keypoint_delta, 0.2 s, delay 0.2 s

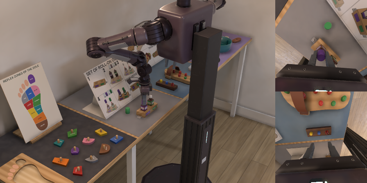R 218 1044 2125, -15 97 -21, 82 0 -58, 46. L 40 1109 1785, -1 100 0, -10 0 100, 27. Base. Camera 1196, 0 50 86, 100 0 0

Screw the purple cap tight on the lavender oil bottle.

R500500500500499500500500500 L500501500520499492482499507 B500500500
